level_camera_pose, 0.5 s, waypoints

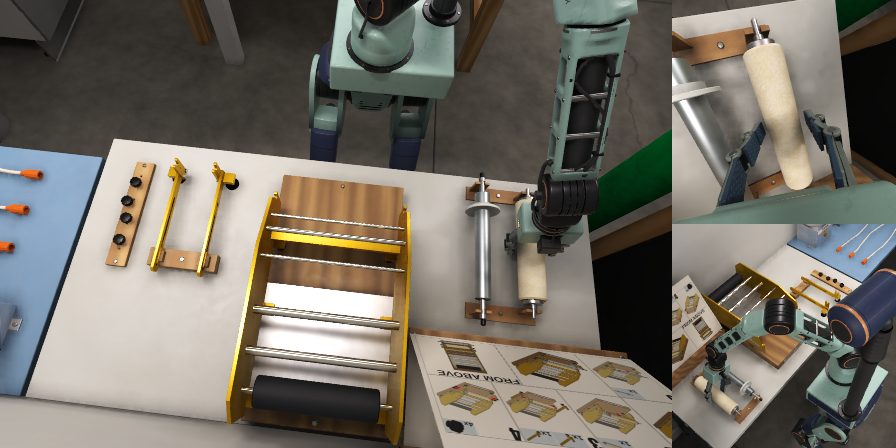R 432 813 231, 27 96 -3, 96 -27 -10, 70. Base. Camera 871, 1 94 33, 100 -1 0
R608703308527596497596473490070 B500500500

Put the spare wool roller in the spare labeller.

R608703308527596497596473490049
